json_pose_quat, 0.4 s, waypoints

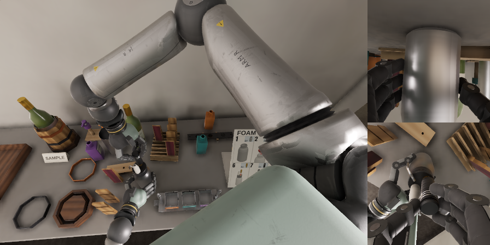R 468 -26 250, -12 -9 -99, 35 -94 4, 21, tips 0 -19 145, 23 10 145, 0 19 147, -23 11 145. L 448 -18 66, 73 -56 -40, 61 79 1, 67, tips 0 45 145, 23 -39 146, 0 -39 146, -23 -37 146. Base. Head -30 50. Camera 121 -38 785, 55 -32 -77, -50 -87 0
{"right": {"position": [0.468, -0.026, 0.250], "rotation": [0.035, 0.981, 0.176, -0.067], "gripper": 0.021, "thumb": [0.000, -0.019, 0.145], "index": [0.023, 0.010, 0.145], "middle": [0.000, 0.019, 0.147], "ring": [-0.023, 0.011, 0.145]}, "left": {"position": [0.448, -0.018, 0.066], "rotation": [0.519, 0.270, 0.792, -0.173], "gripper": 0.067, "thumb": [0.000, 0.045, 0.145], "index": [0.023, -0.039, 0.146], "middle": [0.000, -0.039, 0.146], "ring": [-0.023, -0.037, 0.146]}, "base": [0.000, 0.000, 0.000], "head": [-0.524, 0.872]}

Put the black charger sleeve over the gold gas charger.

{"right": {"position": [0.469, -0.026, 0.247], "rotation": [0.026, 0.996, 0.044, -0.068], "gripper": 0.006, "thumb": [0.000, -0.012, 0.143], "middle": [0.000, 0.008, 0.143]}, "left": {"position": [0.447, -0.018, 0.065], "rotation": [0.521, 0.271, 0.791, -0.173], "gripper": 0.052, "thumb": [0.000, 0.014, 0.140], "index": [0.023, -0.021, 0.143], "middle": [0.000, -0.022, 0.144], "ring": [-0.023, -0.021, 0.142]}}
